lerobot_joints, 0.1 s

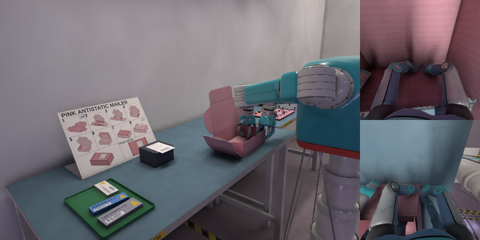R joints 53 37 -62 115 59 -94 -57, 378 -123 827, 8 3 -100, -73 69 -4, 8, tips 0 -15 118, 4 0 116, 0 6 116, -12 0 117. L joints 83 -2 -81 51 -100 67 116, 482 -119 826, 11 -15 -98, 68 73 -4, 18, tips 0 16 119, 16 0 120, 0 -16 119, -15 0 119. Torso joints 441. Base. Camera -168 1027 1282, 69 -67 -27, -71 -71 -5
{"right_j1.pos": 53.0, "right_j2.pos": 37.1, "right_j3.pos": -62.5, "right_j4.pos": 114.6, "right_j5.pos": 58.7, "right_j6.pos": -94.1, "right_j7.pos": -56.6, "right_grip.pos": 6, "right_thumb_x.pos": 0.0, "right_thumb_y.pos": -14.9, "right_thumb_z.pos": 117.6, "right_index_x.pos": 4.4, "right_index_y.pos": 0.0, "right_index_z.pos": 115.8, "right_middle_x.pos": 0.0, "right_middle_y.pos": 6.1, "right_middle_z.pos": 116.4, "right_ring_x.pos": -11.8, "right_ring_y.pos": 0.0, "right_ring_z.pos": 117.1, "left_j1.pos": 83.0, "left_j2.pos": -1.5, "left_j3.pos": -81.0, "left_j4.pos": 50.9, "left_j5.pos": -100.1, "left_j6.pos": 67.3, "left_j7.pos": 116.3, "left_grip.pos": 15, "left_thumb_x.pos": 0.0, "left_thumb_y.pos": 16.1, "left_thumb_z.pos": 119.1, "left_index_x.pos": 16.0, "left_index_y.pos": 0.0, "left_index_z.pos": 119.9, "left_middle_x.pos": 0.0, "left_middle_y.pos": -15.7, "left_middle_z.pos": 119.5, "left_ring_x.pos": -15.1, "left_ring_y.pos": 0.0, "left_ring_z.pos": 119.2, "t1.pos": 440.5, "forward.pos": 0.0, "left.pos": 0.0, "turn_left.pos": 0.0}

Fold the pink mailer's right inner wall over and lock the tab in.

{"right_j1.pos": 53.1, "right_j2.pos": 37.0, "right_j3.pos": -62.7, "right_j4.pos": 114.4, "right_j5.pos": 58.4, "right_j6.pos": -94.2, "right_j7.pos": -56.8, "right_grip.pos": 0, "right_thumb_x.pos": 1.0, "right_thumb_y.pos": 2.1, "right_thumb_z.pos": 105.7, "right_index_x.pos": -14.1, "right_index_y.pos": 0.0, "right_index_z.pos": 100.3, "right_middle_x.pos": 0.0, "right_middle_y.pos": -14.3, "right_middle_z.pos": 99.8, "right_ring_x.pos": 1.2, "right_ring_y.pos": -7.0, "right_ring_z.pos": 110.1, "left_j1.pos": 83.1, "left_j2.pos": -1.5, "left_j3.pos": -80.9, "left_j4.pos": 50.9, "left_j5.pos": -100.0, "left_j6.pos": 67.4, "left_j7.pos": 116.3, "left_grip.pos": 15, "left_thumb_x.pos": 0.0, "left_thumb_y.pos": 16.1, "left_thumb_z.pos": 118.9, "left_index_x.pos": 16.6, "left_index_y.pos": 0.0, "left_index_z.pos": 119.5, "left_middle_x.pos": 0.0, "left_middle_y.pos": -15.4, "left_middle_z.pos": 119.2, "left_ring_x.pos": -14.7, "left_ring_y.pos": 0.0, "left_ring_z.pos": 118.9, "t1.pos": 440.5, "forward.pos": 0.0, "left.pos": 0.0, "turn_left.pos": 0.0}
